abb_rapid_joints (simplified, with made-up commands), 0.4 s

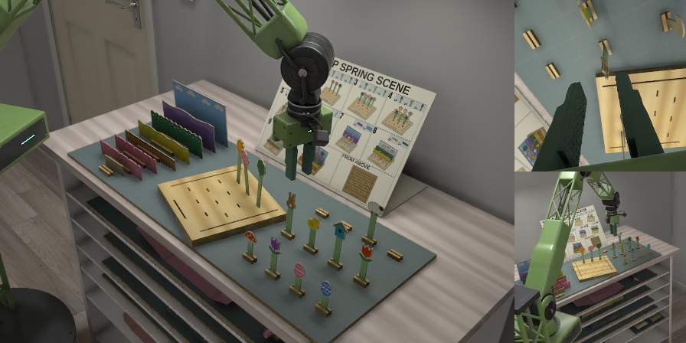R joints -4 42 92 -1 47 41, 911 61 166, -2 -2 -100, -59 -80 2, 30. Torso joints 696. Base. Camera 1149 -917 806, -27 80 -53, 95 32 1
MoveAbsJ [-4.3,42.1,92.4,-1.1,46.7,41.5], v10, fine, tool0;
g_MoveTo 30.0;
Set_torso [696.3];
Set_base [0.0,0.0,0.0];

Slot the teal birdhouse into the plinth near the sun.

MoveAbsJ [-0.7,48.3,80.5,-0.1,51.2,29.5], v300, fine, tool0;
Set_base [-0.1,0.1,0.0];
